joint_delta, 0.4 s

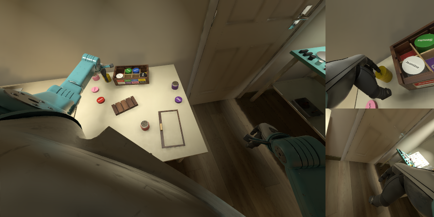R joints 23 33 -33 126 11 -92 48, 445 -200 143, 1 0 -100, 99 -10 1, 33, tips 16 14 124, 15 79 125, 6 44 74. L joints 22 47 8 56 21 -54 36, 443 699 61, 2 1 -100, -53 -85 -2, 38, tips 15 -11 124, 15 -84 125, 6 -44 74. Torso joints 328. Base. Head 31 57. Camera 119 35 621, 46 28 -84, 52 -85 0

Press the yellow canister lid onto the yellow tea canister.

R504497497498499497499499t500500500i500500500m500500500 L500489494479499516498499t500501500i501502500m500501499 B500500500
